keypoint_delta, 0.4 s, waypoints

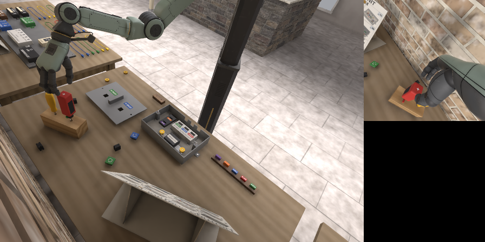R -380 563 670, 0 100 0, -33 0 -94, 58, tips 20 18 149, 31 95 150, 8 94 150, -13 48 80. Base. Camera 835, 12 71 70, 99 -17 0

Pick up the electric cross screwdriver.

R499534501500501505499501496t500500500i500500500m500501500 B500500500
